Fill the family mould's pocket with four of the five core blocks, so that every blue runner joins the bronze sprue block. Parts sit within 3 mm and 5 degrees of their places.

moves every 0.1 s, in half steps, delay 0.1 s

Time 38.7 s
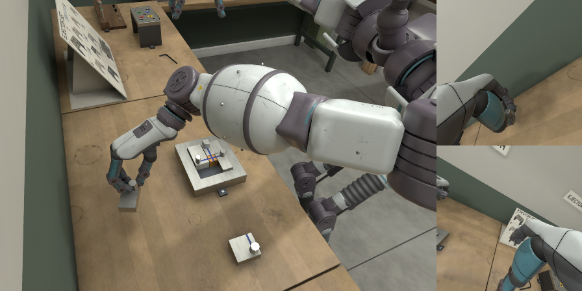C546 R490592478499600499402499482119t521486652i530630654m506630655e545588584 L462641355490597478587520545007t521454652i534430654m509423655e570559306

L611494549500574498500e610542412
L610498551500574498500e609546422
L610498551500576500500t502478492i498510496e608552431
L610498551502576500500
L605500546502572500500
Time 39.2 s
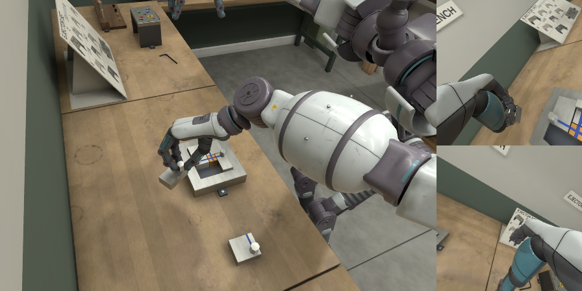C546 R490592478499600499402499482119t521486652i530630654m506630655e545588584 L490640368478597487596519482007t521454653i534431654m509423655e597569285

L597508543502566498500
L578518534502554498500e560540476
L551530525502536498500
L526534514502520498500t502479492i497509497
L509524505
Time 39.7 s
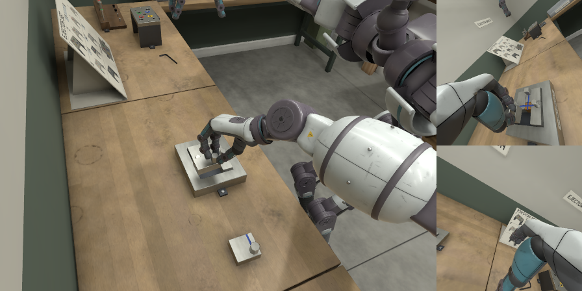C546 R490592478499600500402499482119t521486652i530630654m506630655e545588584 L509644378475597498579519441007t521454653i534431654m509423655e615579277

L502512500
hold
hold
L502496500500500502500
Lt502480493i498509497
hold
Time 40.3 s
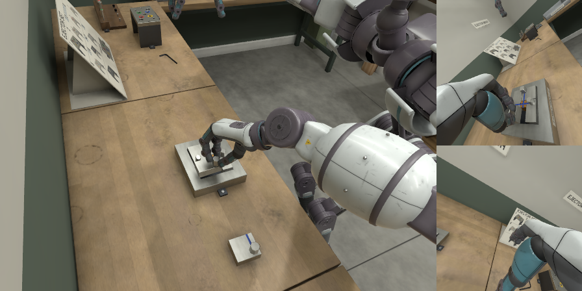C546 R490592478499600500402499482119t521486652i530630654m506630655e545588584 L510647378475597499578519440007t521454653i534431654m509423655e616581276

hold
L504498503499500504500t502480493i498508497m499512495
L505502505499500508500t502481493
L507504507497498510500
L507504507
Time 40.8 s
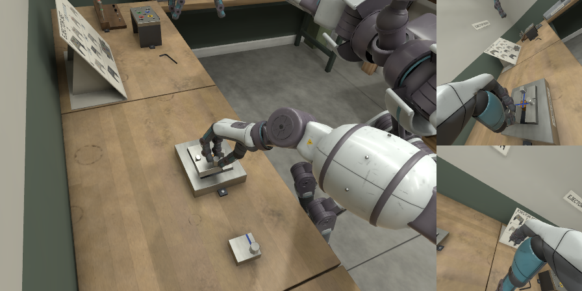C546 R490592478499600500402499482119t521486652i530630654m506630655e545588584 L510648378473596498577520440007t521455653i534431654m508423655e616582276

L507504509
L507506509500500502500
L507506511
L507506509
L503508506
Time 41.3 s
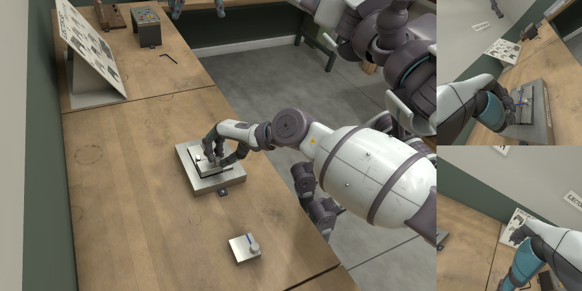C546 R490592478499600500402499482119t521486652i530630654m506630655e545588584 L511650380470595497577522440007t521455653i534431654m508423655e615583276

L502510502
L502512500
L500514498
L500512498t502482494m500512494
L500508498
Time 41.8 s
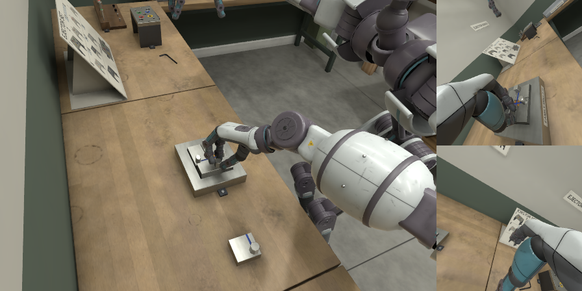C546 R490592478499600500402499482119t521486652i530630654m506630655e545588584 L512653381470595497577522440007t521455653i534431654m508423655e614585276

L500502498
hold
hold
hold
L500498500t501491497i499504498m500506497
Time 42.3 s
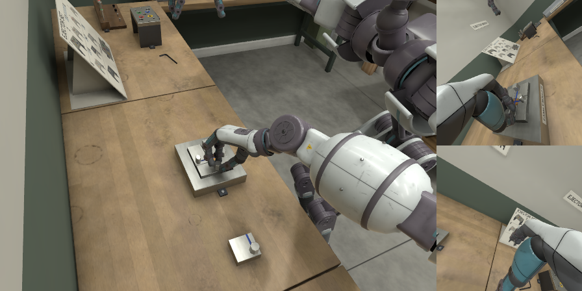C546 R490592478499600500402499482119t521486652i530630654m506630655e545588584 L511655381470595497577522440007t521455653i533431654m509423655e614586276

Lt501500500i500501500m500501500
Lt500501500i500499500m500499500
hold
Lt500500499i500499500m500499500
Lt500501500i500499500
Lt500505500i500495500m500496499
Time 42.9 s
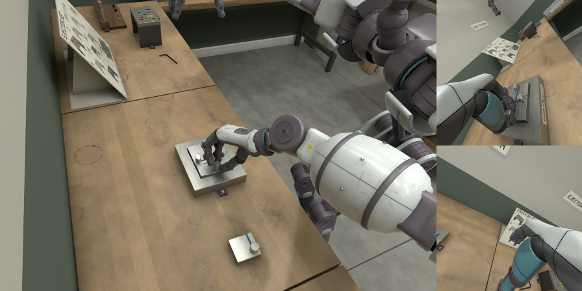C546 R490592478499600500402499482119t521486652i530630654m506630655e545588584 L511655381470595497577522440012t521457653i534429655m509420655e614586276

Lt500510500i500488500m500491499
Lt500509500i499486499
Li500492500m500497500
L500496500i500498500m500501500
L500490500m500503500
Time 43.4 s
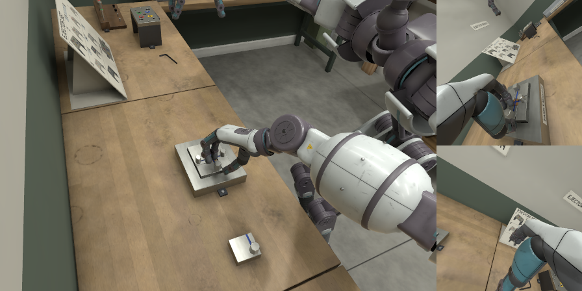C546 R490592478499600500402499482119t521486652i530630654m506630655e545588584 L511655381470595497577522440033t521467653i534415654m509413654e614586276

L500474500m500503500e506482499
L502450498e510474501
L506424485501494496500e522466501
L513406459502482488500e543468494
L525406429505470480500e562492488
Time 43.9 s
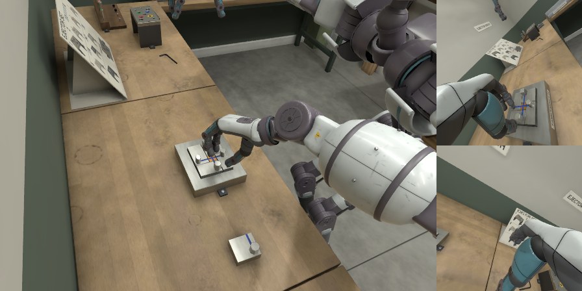C546 R490592478499600500402499482119t521486652i530630654m506630655e545588584 L512643379472596496579521443031t521468653i534416654m509416654e617581276

L536416394507456475500e581510484
L542440376510450471500e583528485
L544466377512450471500e578534488
L535486400509460475500e558532491
L522496436506474485500e537516497
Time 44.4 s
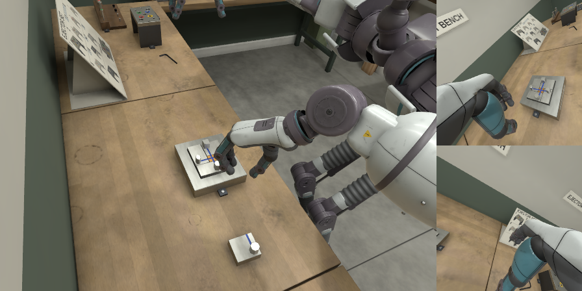C546 R490592478499600500402499482119t521486652i530630654m506630655e545588584 L523627352495600499597505478031t521468653i534416654m509416654e636584272

L510502469501486492500e516506498
hold
L500502498
L500500500500500498500
hold
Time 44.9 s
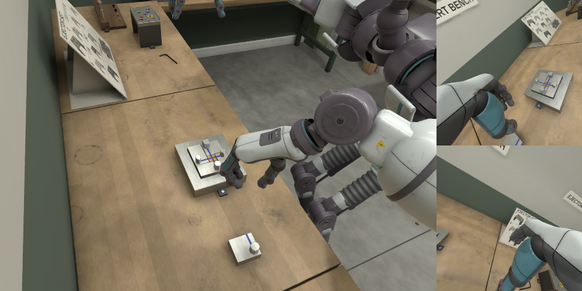C546 R490592478499600500402499482119t521486652i530630654m506630655e545588584 L525627346500600500599500486031t521468653i534416654m509416654e642587272

hold
hold
hold
hold
hold
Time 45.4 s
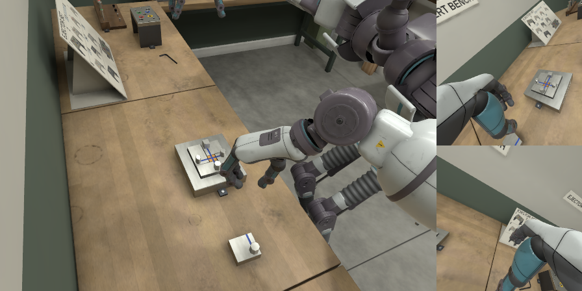C546 R490592478499600500402499482119t521486652i530630654m506630655e545588584 L526627346500600501599500486031t521468653i534416654m509416654e641587272

hold
hold
hold
hold
hold
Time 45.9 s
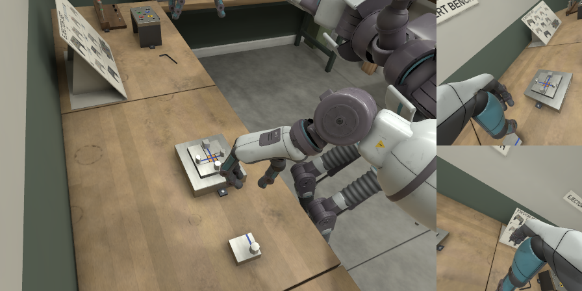C546 R490592478499600500402499482119t521486652i530630654m506630655e545588584 L526627346500600501599500486031t521468653i534416654m509416654e641587272

done
